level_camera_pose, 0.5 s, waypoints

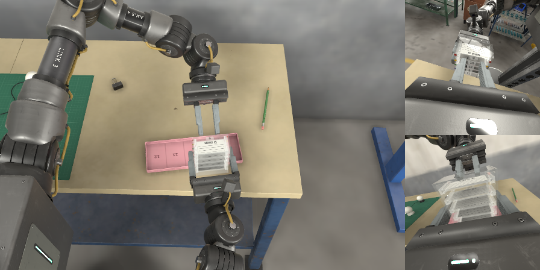R 25 860 521, -13 0 99, 99 0 13, 90. L 20 815 566, 11 42 -90, -99 0 -12, 30. Camera 1009, 0 83 56, 100 0 0
R506715380487500599599500513090 L505704391511542410401500488030

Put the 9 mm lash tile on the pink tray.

R506715380487501599599500513080 L506704387511542410401500488030
